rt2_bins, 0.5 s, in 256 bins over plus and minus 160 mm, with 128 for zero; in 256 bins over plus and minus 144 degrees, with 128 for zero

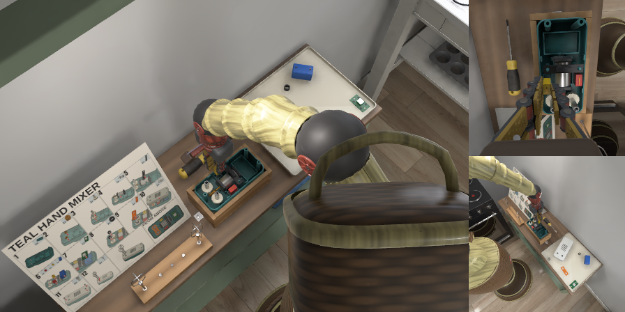R 498 209 162, 1 -1 -100, -93 -38 -1, 12. Base. Camera -38 339 1439, 39 -13 -91, -33 -94 -1

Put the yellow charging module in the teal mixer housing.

0 127 128 121 128 128 128 238 128 128 128
